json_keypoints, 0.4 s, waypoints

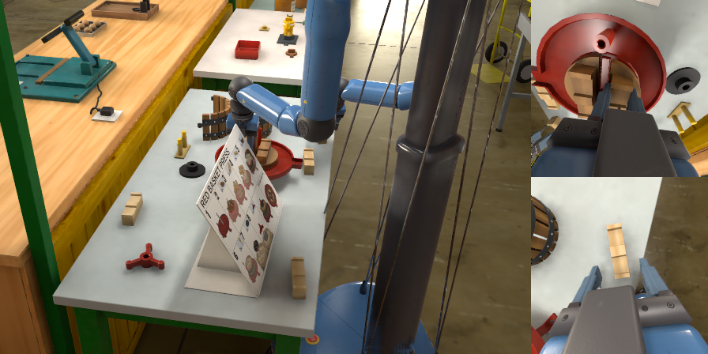R 463 -177 835, 51 -21 -84, -38 -92 0, 70. L 418 203 866, 9 -11 -99, 71 70 -1, 31. Base. Camera -896 1124 1761, 67 -52 -53, -60 -80 3
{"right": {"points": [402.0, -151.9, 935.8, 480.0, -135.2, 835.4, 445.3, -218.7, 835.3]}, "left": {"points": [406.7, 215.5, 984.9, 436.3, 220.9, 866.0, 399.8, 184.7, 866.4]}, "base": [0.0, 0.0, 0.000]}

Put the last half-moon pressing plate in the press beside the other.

{"right": {"points": [412.4, -156.4, 897.9, 490.5, -139.6, 797.6, 455.9, -223.1, 797.4]}, "left": {"points": [406.3, 215.3, 975.3, 424.9, 209.5, 856.5, 410.7, 195.5, 856.6]}, "base": [0.0, -0.1, 0.000]}
